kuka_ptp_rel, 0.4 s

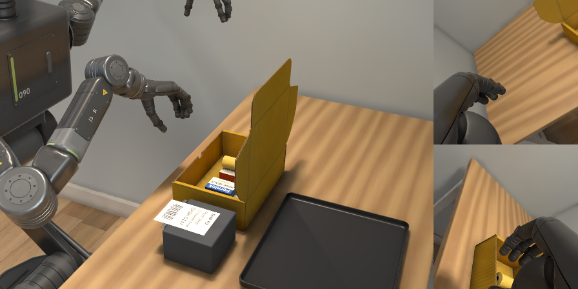R joints 68 17 -60 121 50 -73 10, 401 100 159, 30 18 -94, 23 94 25, 41, tips 15 18 125, 21 75 125, 4 74 125, -13 75 122, -28 77 110. L joints 67 115 -34 118 107 -74 13, 315 466 302, 0 0 -100, -100 0 0, 96, tips 15 12 123, 21 -105 124, 4 -106 125, -13 -107 122, -28 -104 102. Torso joints 233. Base. Camera 964 -872 753, -36 78 -51, 91 42 1

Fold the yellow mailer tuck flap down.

R: PTP_REL {A1 -5.95, A2 9.60, A3 9.22, A4 4.16, A5 2.77, A6 3.28, A7 7.32}
R: GRIP(41.5)
L: PTP_REL {A1 -4.60, A2 -8.77, A3 4.72, A4 -3.35, A5 -4.43, A6 0.89, A7 0.15}
L: GRIP(67.1)
L: SET_thumb({thumb_x 0.2, thumb_y -18.1, thumb_z 1.0})
L: SET_index({index_x -0.1, index_y 17.9, index_z 1.1})
L: SET_middle({middle_x 0.0, middle_y 17.9, middle_z 0.0})
L: SET_ring({ring_x 0.1, ring_y 18.2, ring_z 0.1})
L: SET_little({little_x 0.9, little_y 10.6, little_z 5.5})
